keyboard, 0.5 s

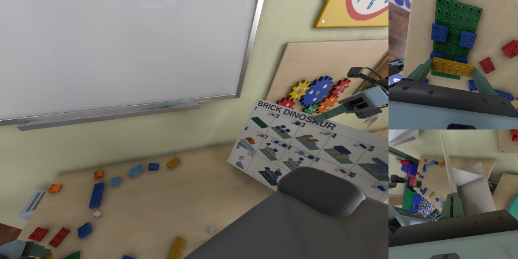R 400 244 340, -72 68 10, 56 50 67, 3. L -407 508 4, 1 100 0, -41 0 91, 95. Base. Camera 564, 0 65 76, 100 0 0

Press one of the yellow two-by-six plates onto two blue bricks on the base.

R> x3 L> d4 f3 s11 q1 x10
